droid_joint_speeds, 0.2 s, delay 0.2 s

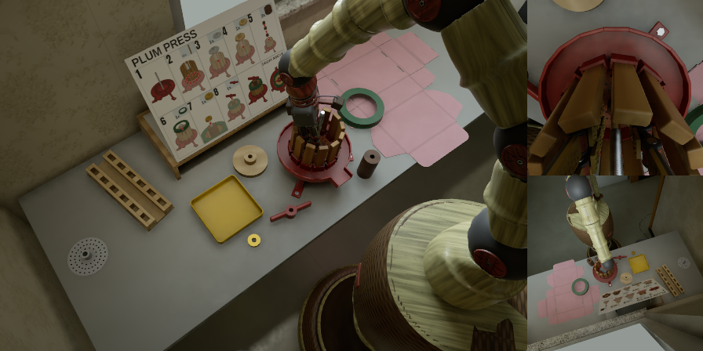R joints 38 22 31 98 -14 42 -26, 373 -323 893, -27 0 -96, 0 -100 0, 29. Torso joints 266. Base. Camera 399 301 1831, 8 -46 -88, -98 -21 2

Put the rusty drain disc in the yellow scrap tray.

[0.00, 0.00, 0.00, 0.00, 0.00, -0.01, 0.00, 0.92, 0.000, 0.000, 0.000, 0.00]
